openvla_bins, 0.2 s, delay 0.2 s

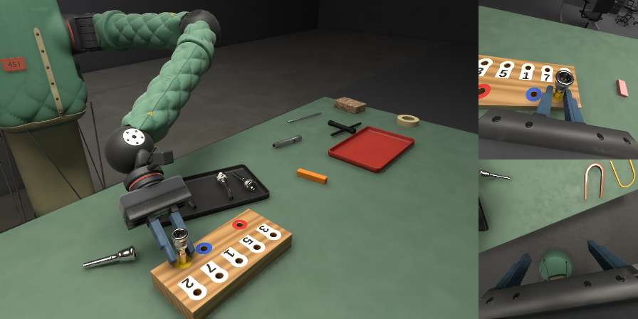R -511 -61 561, 1 88 48, -80 29 -52, 110. L -97 150 553, 50 80 -32, -81 29 -52, 21. Camera 445, -1 -88 -48

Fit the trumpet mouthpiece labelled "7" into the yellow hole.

128 128 128 128 128 128 255 128 128 128 128 128 128 84
